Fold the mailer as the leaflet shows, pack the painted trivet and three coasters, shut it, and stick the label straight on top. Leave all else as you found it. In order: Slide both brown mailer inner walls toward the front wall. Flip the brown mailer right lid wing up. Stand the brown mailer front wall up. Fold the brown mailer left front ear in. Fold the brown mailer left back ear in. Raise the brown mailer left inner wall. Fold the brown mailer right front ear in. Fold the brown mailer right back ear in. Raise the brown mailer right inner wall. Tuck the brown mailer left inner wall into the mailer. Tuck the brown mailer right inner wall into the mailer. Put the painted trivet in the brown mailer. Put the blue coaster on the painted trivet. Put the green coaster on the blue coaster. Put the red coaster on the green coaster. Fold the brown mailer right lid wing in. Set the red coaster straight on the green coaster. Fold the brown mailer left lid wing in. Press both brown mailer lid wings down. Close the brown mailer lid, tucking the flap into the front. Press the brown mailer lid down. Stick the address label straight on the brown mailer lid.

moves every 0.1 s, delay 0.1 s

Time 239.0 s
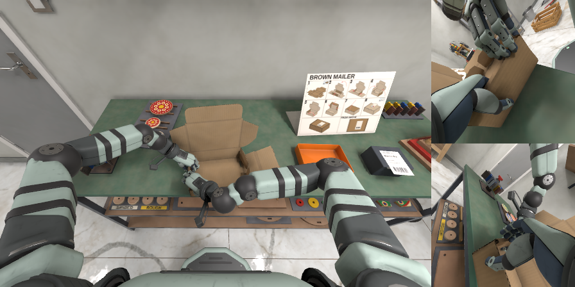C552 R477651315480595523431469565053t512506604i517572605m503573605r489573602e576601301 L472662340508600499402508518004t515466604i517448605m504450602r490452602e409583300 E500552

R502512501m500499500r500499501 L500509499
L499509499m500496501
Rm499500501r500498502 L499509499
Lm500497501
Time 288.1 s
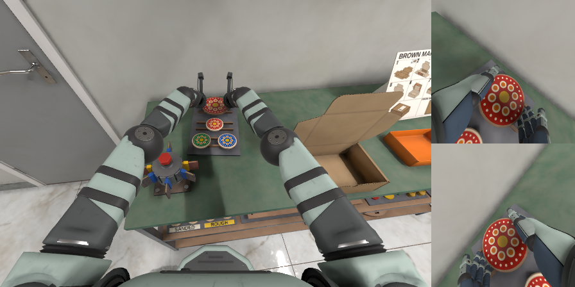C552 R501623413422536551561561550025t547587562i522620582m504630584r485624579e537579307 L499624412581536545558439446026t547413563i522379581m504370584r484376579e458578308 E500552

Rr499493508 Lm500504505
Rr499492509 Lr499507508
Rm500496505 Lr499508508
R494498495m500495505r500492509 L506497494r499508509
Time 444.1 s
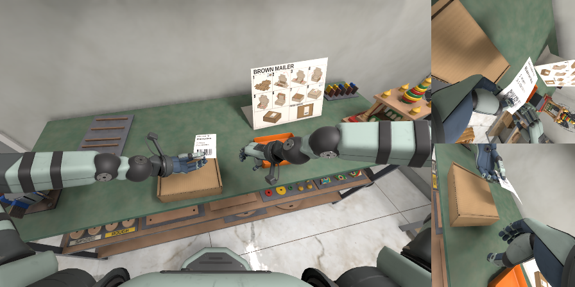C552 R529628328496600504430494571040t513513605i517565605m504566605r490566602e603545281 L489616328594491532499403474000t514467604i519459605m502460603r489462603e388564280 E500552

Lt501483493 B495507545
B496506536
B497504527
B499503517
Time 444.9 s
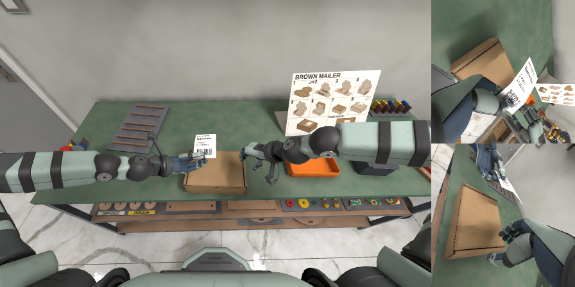C552 R529629328496600504430494571040t513513605i517565605m504566605r490566602e602545281 L489616328594491532499403474000t514467604i519459605m502460603r489462603e388564280 E500552

hold
hold
hold
hold
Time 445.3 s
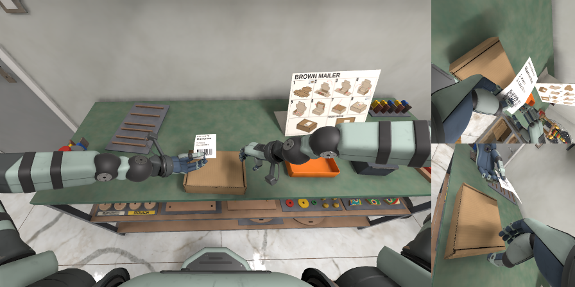C552 R529628328496600504430494571040t513513605i517565605m504566605r490566602e602545281 L489616328594491532499403474000t514467604i519459605m502460603r489462603e388564280 E500552

R501499507500492499500 L510488498494499500500
R502500515499485499500 L519477498487499500500t501483493i497514493m502507496
R503500521499482499500 L523474499484499501500t501482493i497515493
R503500523499481499500 L521481502484498501500t500483493i497514493
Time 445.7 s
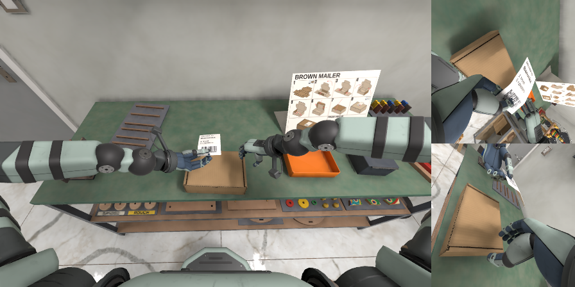C552 R530628332497600503420496560040t513513605i517565605m504566605r490566602e602545282 L494611328594495533500401486000t514467604i519459605m502460603r489462603e391559283 E500552

R502500524499481498500 L514503505484498501500
R501501523499482498500 L506527508484498500500
R500500521499482498500 L500544509484499500500
R501500517499483499500 L498547509486499500500
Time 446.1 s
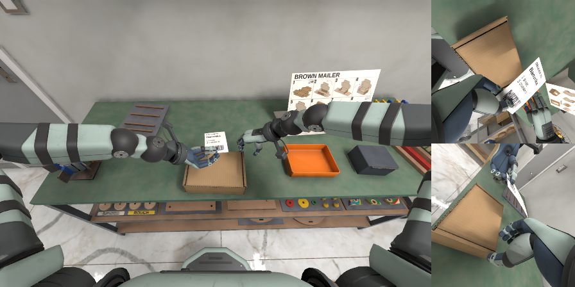C552 R531629343499600501407499536040t513513605i517565605m504566605r490566602e596546288 L499616331593505536501401510000t513467604i519459605m502460603r489462603e399553289 E500552

R501499509500489499500 L499531505492499500500
hold
L500499498500500501500
hold
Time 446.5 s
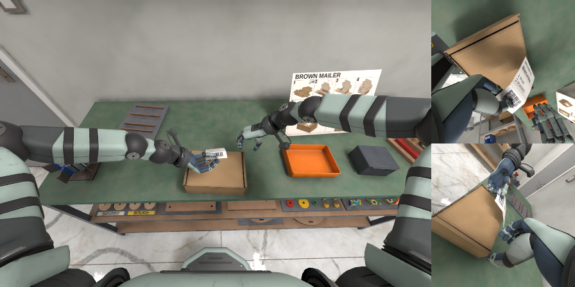C552 R531629346500600500403500523040t513513605i517565605m504566605r490566602e591546291 L499627333593508536501402521000t513467604i519459605m502460603r489462603e402560293 E500552

hold
hold
hold
R499500499
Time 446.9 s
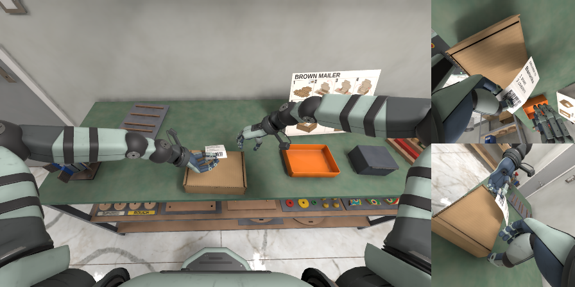C552 R531629346500600500403500523040t513513605i517565605m504566605r490566602e591546291 L499627333593509536502402521000t513467604i519459605m502460603r489462603e403559294 E500552

R499500499 L500499499
hold
hold
L499502498499502501500
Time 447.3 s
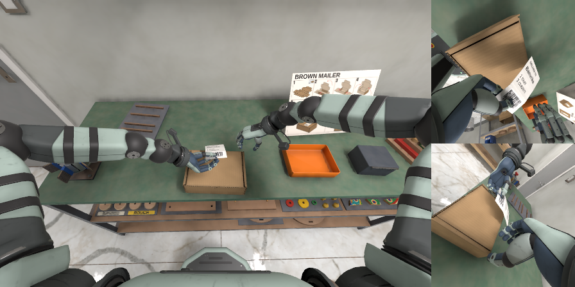C552 R531629346500600500403500523040t513513605i517565605m504566605r490566602e591546291 L499627333593509536502402521000t513467604i519459605m502460603r489462603e403559294 E500552

L498504496498505501500
L498506495498506502500
L499506495498506502500
L499506495498506503500
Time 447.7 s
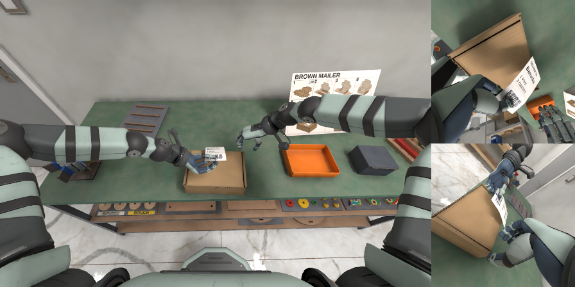C552 R531629346500600500403500523040t513513605i517565605m504566605r490566602e591546291 L498629332595512529505403523000t513467604i519459605m502460603r489462603e403559294 E500552

L499505496498505503500t500483493i497515493
L499502497
L500500498499501500500
hold
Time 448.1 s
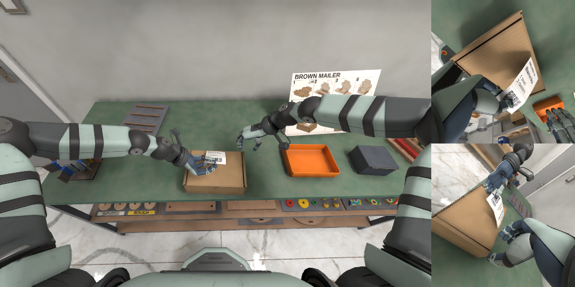C552 R531629346500600500403500523040t513513605i517565605m504566605r490566602e591546291 L498631330596516524510404525000t513467604i518460605m502460603r489462603e405559295 E500552

hold
hold
hold
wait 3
R486500499 L500501497
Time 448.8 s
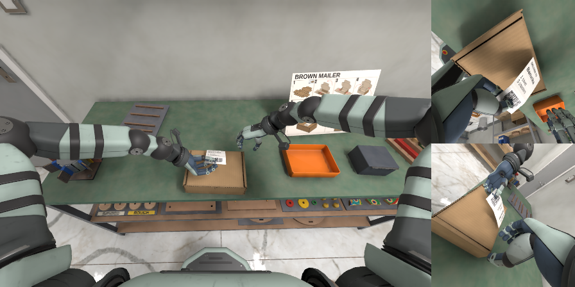C552 R531629346500600500403500523040t513513605i517565605m504566605r490566602e591546291 L498631330596516523509404525000t513468604i518460605m502460603r489462603e405559295 E500552

R471501500 L500503496499499499500
R461502500 L498504496498499499500
R458503501 L498504496497499499500
R458503500500499501500e473508516 L499505495497499499500
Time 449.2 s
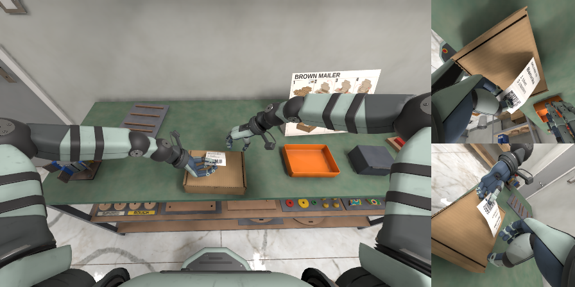C552 R519630347500600500403500523040t513513605i517565605m504566605r490566602e585547295 L498632329596515524508404527000t513468604i518460605m502460603r489462603e404560295 E500552

R460503499e475510514 L499505495497499499500
R468504498 L500506496497500500500
R477506496 L500506497496500500500
R487515492 L500507497495500500500
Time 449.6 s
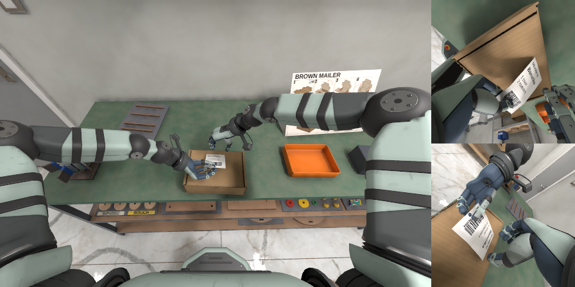C552 R503631347500600500402500522039t513513605i517565605m504566605r490566602e575549301 L498634328596515524507406532000t513468604i518460605m502460603r489462603e404561295 E500552

R496523490 L500507497495500500500
R500524490 L501507498496500501500
R501519491 L501506498496500501500
R501513492
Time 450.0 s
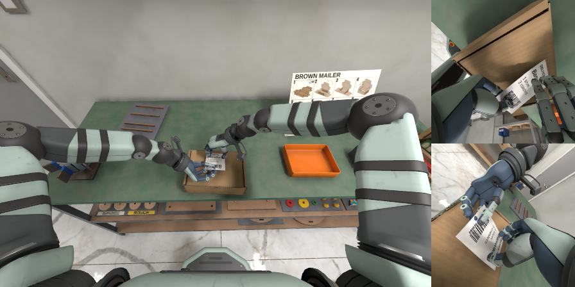C552 R501640343500600500403500522040t513513605i517565605m504566605r490566602e572553303 L498638327596517523508408538000t513468604i518460605m502460603r489462603e405563296 E500552

R501509495
R500505497
hold
hold
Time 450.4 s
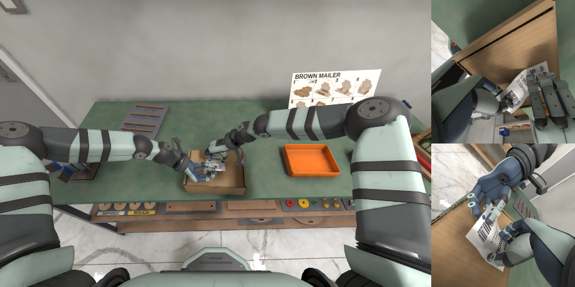C552 R501644342500600500403500522040t512513605i517565605m504566605r490566602e572556303 L498638327596518523508409540000t513468604i518460605m502460603r489462603e406563297 E500552

hold
hold
hold
R501499498t500500499
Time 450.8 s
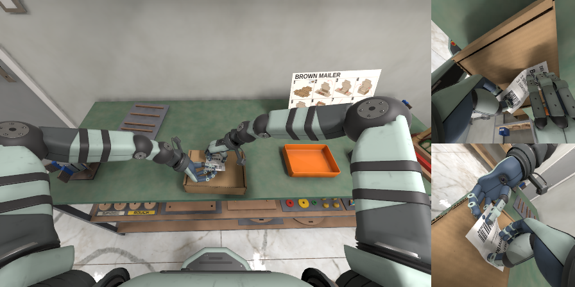C552 R501644342500600500402500522040t512513605i517565605m504566605r490566602e572556303 L498638327596518523508409540000t513468604i518460605m502460603r489462603e406563297 E500552

hold
hold
hold
R501501499t500500501
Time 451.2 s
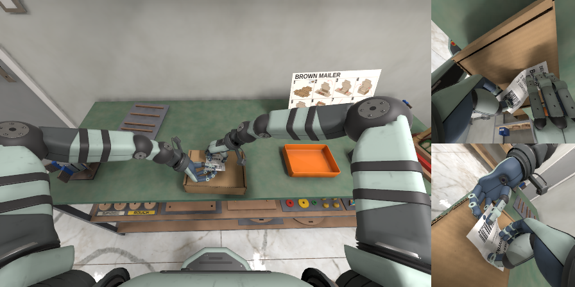C552 R501644342500600500403500522039t512513604i517565605m504566605r490566602e572555303 L498638327596518523508409540000t513468604i518460605m502460603r489462603e406563297 E500552

R501504499
R501506499
R500507498
R501506498t502500500
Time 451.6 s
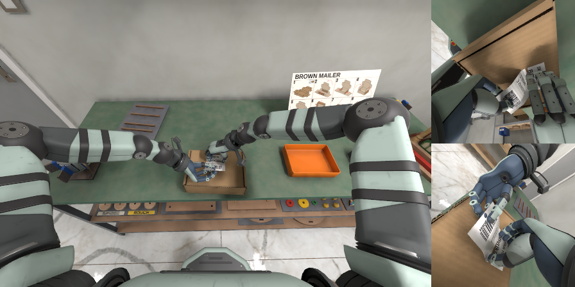C552 R501645342499600500402499522039t511513605i517565605m504565605r490566602e572556304 L498638327596518523508409540000t513468604i518460605m502460603r489462603e406563297 E500552

R501506498t503501500
R501507498
Lt500482492i498514493m502506497
Rt504502500m500502501
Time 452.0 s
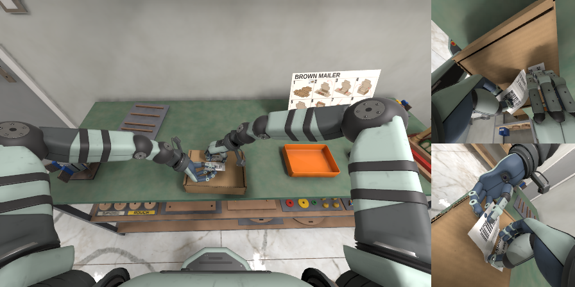C552 R500645343499600501402499522040t511512605i517565605m504564605r490566602e572557304 L498638328596518523508409540000t513468604i518460605m502460603r489462603e406564297 E500552

Rt504503500
Rm499503501 Lm501505497
R502507498t505503500 Lt500491497i499507497m500503499
R502508498 Lt500500501i500501500m499500500
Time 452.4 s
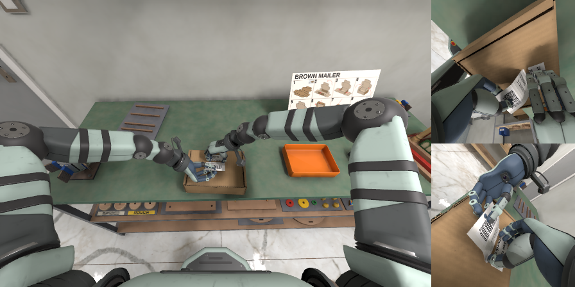C552 R500645343499600501402499522040t511512604i517565605m504564605r490566602e572557304 L498638328596518523508409540000t513467604i518459605m503460604r489462603e406564297 E500552

Rt505504500i501500500m499504502 L501498499t500501500i500499500r500499500
Lt500501500m500499500
Rt506504500 L501498500i500499500r500498500
Rt506505500 Lt500501500m500498500r500498500
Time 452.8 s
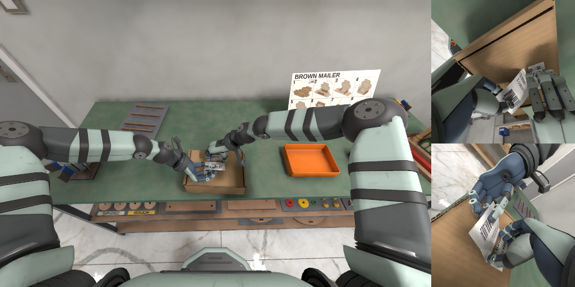C552 R500645343499600501402499522040t511512604i518565605m503564605r490566602e572557304 L498638327596518523508409540000t513469605i518457605m502459604r489461603e406563297 E500552

Rm500505502 L500498499t500505500i500495500m500494500r500494500
Rt506505500i499500500 L500499499t500509499i500485500m500489500r500491500
Lt500509500i500486499m500488501r500488500
Rt506505500 Lt500505500i499486498m501491501r501492500
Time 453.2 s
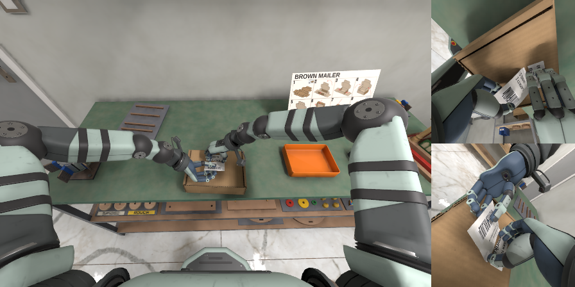C552 R500645343499600501402499522040t512512604i518565605m504565605r490566602e572557304 L498637327596518523508409540011t513474604i518450605m503451604r489454602e405563297 E500552

Rt506505500 Lt500501500i499490498r500492500
Rm499505502 Lt500499500
hold
L498500500i500504501
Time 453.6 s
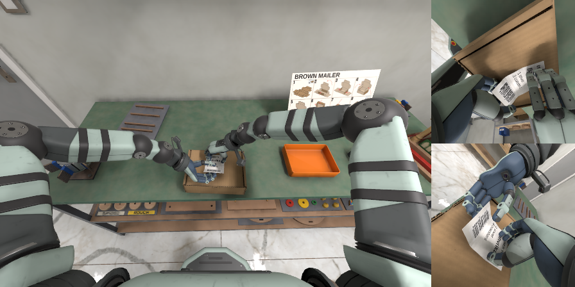C552 R500645343499600501402499522038t514514604i517565605m504565605r490566602e572557304 L498637327596518523508409540023t513477604i517438603m503445605r489445602e405563297 E500552

Rt504503500 Li501506502
Rt503503500 Li501506502
Li500505501
hold
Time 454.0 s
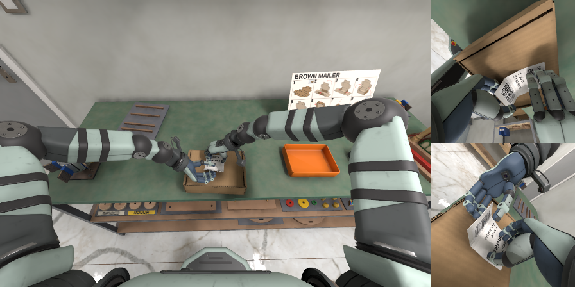C552 R501645343499600501402499522038t514514604i517565605m503565605r490566602e572557305 L497638328596518523508409540020t513477604i518443605m504444605r489445602e405563297 E500552

Rt502502500
L501500498i500501500
L501500495
Rm500506502 L501499492
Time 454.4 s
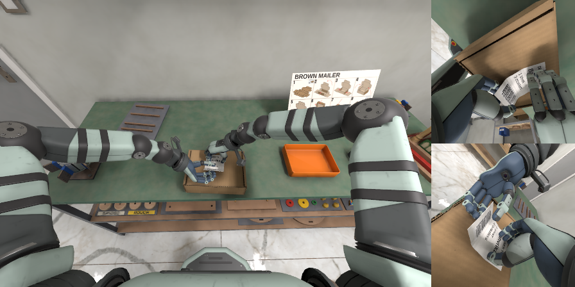C552 R501645343499600501402499522038t514514604i517565605m503565605r490566602e572557304 L497638327596518523508409540019t513477604i518446605m504444605r489445602e405563297 E500552

Rt501501500 L501499491
L500500490i500499500
L500500489
L500500488
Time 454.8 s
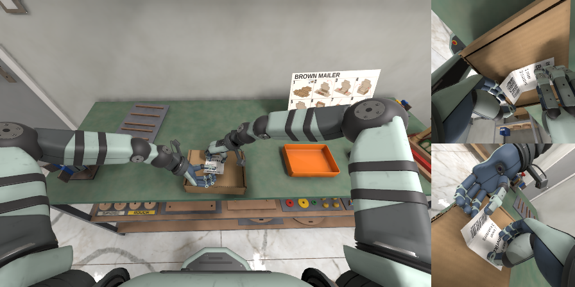C552 R500645343499600501402499522038t514514604i517565605m503565605r490566602e572557305 L497638323596518523508409540019t513477604i518445605m504444605r489445602e404563296 E500552

Rt500501500 L501500486
L502500484
Rt500500501 L503500483
L501500483
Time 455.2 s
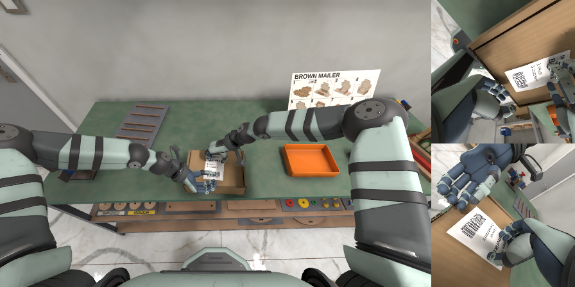C552 R500645343499600501402499522038t514514604i517565605m503565605r490566602e572557305 L498638317596518523508408540020t513477604i518445605m504444605r489445602e403563295 E500552

Rt499500500 L497500485
L487495489
Rt499499500m500506502 L475487496e477495479
L465482504501500499500
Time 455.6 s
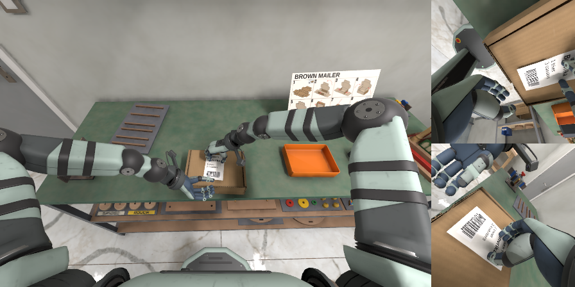C552 R500645343499600501402499522038t514514604i517565605m503565605r490566602e572557305 L494636312596518523508409540020t513477604i518445605m504444605r489445602e399562293 E500552

L460482512503501497500
Rt498499500m500507502 L457485519505502496500
L455488525506503496500
Rt498499500 L456490527507502496500
